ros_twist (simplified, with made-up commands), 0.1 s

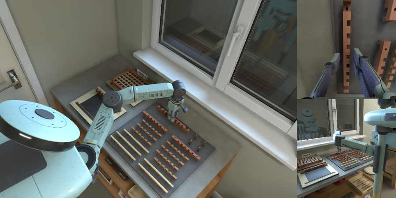R 843 94 55, 0 0 -100, -99 -14 0, 32. Base. Camera 141 -542 1250, 41 52 -75, 81 -58 4

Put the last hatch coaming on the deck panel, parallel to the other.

twist: {linear: {x: 0.001, y: 0.008, z: -0.020}, angular: {x: 0.00, y: 0.00, z: 0.00}}
gripper: {position: 0.032}
cmd_vel: {linear: {x: 0.000, y: 0.000}, angular: {z: 0.00}}
